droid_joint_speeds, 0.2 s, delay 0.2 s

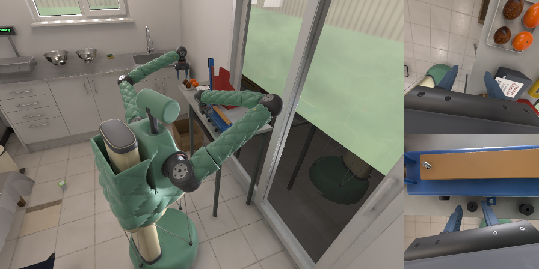R joints 120 12 -100 120 93 -80 111, 558 161 38, 38 -2 -93, -7 -100 0, 43. L joints 129 77 -105 97 -79 112 -86, 650 638 164, 0 0 -100, 96 -28 0, 60. Torso joints 487. Base. Camera -304 -828 885, 50 62 -61, 79 -62 2

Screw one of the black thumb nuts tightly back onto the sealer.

[0.00, 0.00, -0.03, 0.02, -0.02, 0.02, 0.02, 0.61, 0.00, 0.00, 0.00, 0.00, 0.00, 0.01, 0.00, 0.45, -0.004, 0.000, 0.000, 0.00]
